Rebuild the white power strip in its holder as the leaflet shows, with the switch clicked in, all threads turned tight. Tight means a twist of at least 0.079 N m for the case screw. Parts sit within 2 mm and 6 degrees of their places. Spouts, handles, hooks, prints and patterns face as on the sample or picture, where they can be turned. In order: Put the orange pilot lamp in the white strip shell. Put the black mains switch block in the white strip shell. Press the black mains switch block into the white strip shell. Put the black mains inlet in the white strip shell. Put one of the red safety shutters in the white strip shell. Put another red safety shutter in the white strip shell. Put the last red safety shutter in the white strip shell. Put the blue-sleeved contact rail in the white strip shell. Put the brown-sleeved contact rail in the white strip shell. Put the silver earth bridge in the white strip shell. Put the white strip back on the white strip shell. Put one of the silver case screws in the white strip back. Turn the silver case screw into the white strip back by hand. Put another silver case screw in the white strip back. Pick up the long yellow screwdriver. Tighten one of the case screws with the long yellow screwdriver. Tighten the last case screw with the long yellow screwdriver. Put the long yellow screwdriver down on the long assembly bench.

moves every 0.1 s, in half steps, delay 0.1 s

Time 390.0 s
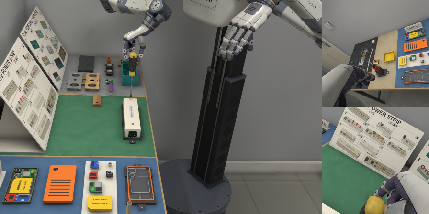C529 R489652614504597477402499479014t518527624i518567625m506545563r490543556l478541551e456613693 L565595508500600500579500562096t515512623i521394624m504394625r487393622l472396602e651591544

R493496495500412500500e466426591
R495500495500392500500
R497498492500386500500e480416587
R499498490498388500500e483416558
R499498490498396498500
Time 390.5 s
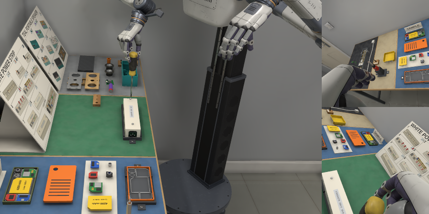C529 R489652613517598487439500421014t518527624i518567625m506545563r490543556l478541551e450598710 L565594509500600500579500562096t515512623i521394624m504394625r487393622l472396602e651591544

R501498490498410498500e482424500
R499496490498422498500e483428476
R499498492498430498500e485436461
R499498492500430500500e489454455
R501500492500430500500t502524492i501475491e493490461
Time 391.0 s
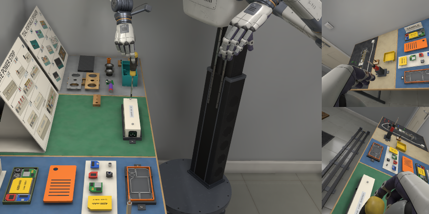C529 R489652612523597501507499400014t518527624i518567625m506545563r490543556l478541551e446581709 L565595508500600500579500562096t515512623i521394624m504394625r487393622l472396602e651591543

R503498492498428500500e500532466
R505500495500426498500e504554463
R505498495500412498500
R507500495500392500500
R509500491498380500500t500525492i504476491
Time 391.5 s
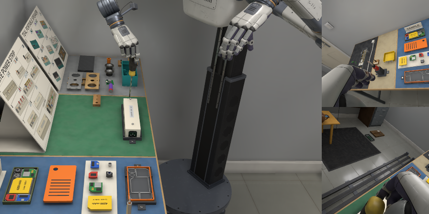C529 R489651611517597515570499429014t519526624i515567625m506545563r490543556l478541551e447587693 L565594509500600500579500562096t515512623i521394624m504394625r487393622l472396602e651591543

R511500493498376500500e519508371
R509498495500386500500e524498380
R506498497500398500500e528494394
R504500500502422500500t499525492
R502500502500448500500
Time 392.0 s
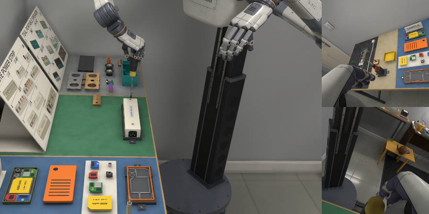C529 R491651610500598522600498507014t518526624i515567625m506545563r490543556l478541551e451589671 L566595508500600500579500562096t515512623i521394624m504394625r487393622l472396602e651591544

R500500502500474502500
hold
hold
R500500500500500500500
hold
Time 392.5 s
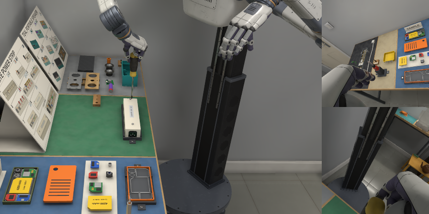C529 R491651610495597522595498531014t517526624i515567625m506545563r490543556l478541551e453588665 L565595508500600500579500562096t515512623i521394624m504394625r487393622l472396602e651591544

hold
R498500504
R497500508
R494500517
R494502519
R494502519
R497502512
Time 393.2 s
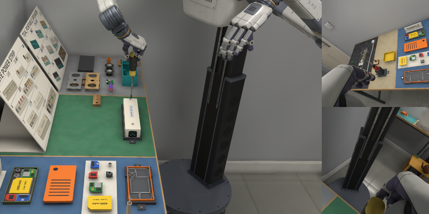C529 R490652613495598522595498531014t516526624i515567625m506545563r490543556l478541551e452589668 L565595508500600500579500562096t515512623i521394624m504394625r487393622l472396602e651591544

R497504508e497496506
R500510502t500525492e500500500
R500512500e502502496
R500512500500508500500e499504506
R500506500500524500500
